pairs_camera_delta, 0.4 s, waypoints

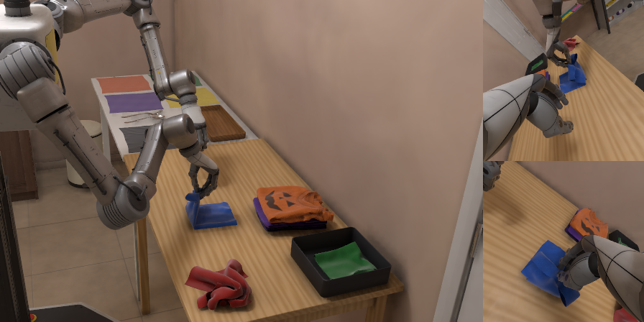R -134 93 1761, -25 89 38, 94 12 32, 0, tips 18 48 132, 25 62 135, 7 61 135, -11 56 131. L -173 -50 1950, -3 90 44, -48 -40 78, 35, tips 14 -25 134, 25 -77 135, 6 -76 135, -12 -77 131. Base. Camera 1747, 4 -90 -44

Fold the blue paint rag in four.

R: position x=+24 y=+11 z=+11 rotation rx=-1.1 ry=-1.1 rz=+3.1 grip=+1 thumb thumb_x=+1 thumb_y=+12 thumb_z=-5 index index_x=-2 index_y=-10 index_z=-4 middle middle_x=+0 middle_y=-6 middle_z=-2 ring ring_x=+0 ring_y=+0 ring_z=+0 | L: position x=+0 y=+0 z=+0 grip=-1 thumb thumb_x=+0 thumb_y=+0 thumb_z=+0 index index_x=+0 index_y=+0 index_z=+0 middle middle_x=+0 middle_y=-1 middle_z=+0 ring ring_x=+0 ring_y=+0 ring_z=+0 | base forward=+0 left=+0 turn_left=+0.0
